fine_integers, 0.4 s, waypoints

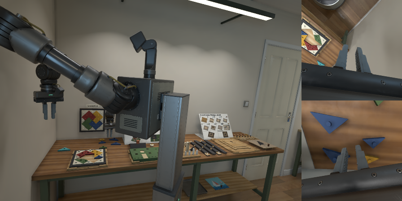R 591 -374 869, 0 1 -100, 54 84 1, 19. L 420 299 1219, 0 0 -100, 29 96 0, 19. Base. Camera -300 767 1434, 39 -91 -14, -91 -41 8
59062,-37368,86938,-8779,-30154,-91,1939,42014,29936,121881,-4667,-31042,25,1938,0,0,0

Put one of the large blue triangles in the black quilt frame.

58962,-44715,85729,-10276,-29705,74,1939,42026,29987,121863,-4666,-31041,23,1938,-13,0,0
